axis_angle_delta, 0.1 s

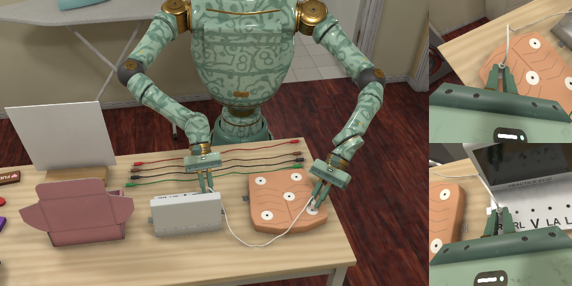R 648 -88 66, 67 20 -71, 28 -96 -1, 11. L 666 239 62, 60 -45 -66, -61 -79 -2, 11. Base. Camera 1572 27 1080, -75 -7 -66, -8 100 -2

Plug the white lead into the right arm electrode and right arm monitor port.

right position: -0.1 0.0 -0.5; gripper: 0.0
left position: -0.1 0.0 -0.5; rotation: 0.12 -0.42 0.90 0.1; gripper: 0.0
base: 0.0 0.0 0.0
